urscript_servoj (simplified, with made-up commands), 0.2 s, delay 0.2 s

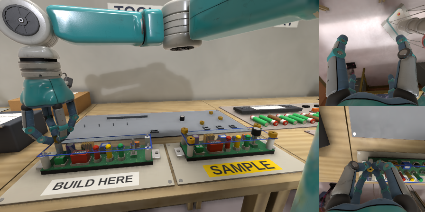R joints 84 36 -75 89 88 -86 -120, 484 -100 908, 1 0 -100, -99 -16 -1, 8, tips 0 -11 122, 8 0 121, 0 10 121, -15 0 123. L joints 87 103 -51 119 -59 108 -46, 311 398 1148, 0 0 -100, 0 -100 0, 126, tips 0 73 123, 73 0 123, 0 -73 123, -73 0 123. Torso joints 419. Base. Head -46 17. Camera 142 -67 1057, 67 -69 -29, -72 -70 0
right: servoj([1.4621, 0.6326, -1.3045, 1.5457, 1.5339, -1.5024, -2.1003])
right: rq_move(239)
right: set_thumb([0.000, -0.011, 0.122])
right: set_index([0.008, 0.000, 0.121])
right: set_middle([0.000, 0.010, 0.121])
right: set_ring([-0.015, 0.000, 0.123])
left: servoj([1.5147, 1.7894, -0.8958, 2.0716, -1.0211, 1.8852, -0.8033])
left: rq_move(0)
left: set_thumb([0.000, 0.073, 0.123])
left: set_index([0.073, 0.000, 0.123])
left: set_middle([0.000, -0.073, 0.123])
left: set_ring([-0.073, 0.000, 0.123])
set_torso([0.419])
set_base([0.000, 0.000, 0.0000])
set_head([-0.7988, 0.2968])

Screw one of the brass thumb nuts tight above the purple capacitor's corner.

right: servoj([1.4633, 0.6284, -1.3048, 1.5423, 1.5338, -1.5017, -2.1025])
right: rq_move(232)
right: set_thumb([0.000, -0.014, 0.122])
right: set_index([0.011, 0.000, 0.121])
right: set_middle([0.000, 0.012, 0.121])
right: set_ring([-0.017, 0.000, 0.123])
left: servoj([1.5143, 1.7896, -0.8959, 2.0710, -1.0214, 1.8852, -0.8042])
set_base([0.000, 0.000, 0.0002])
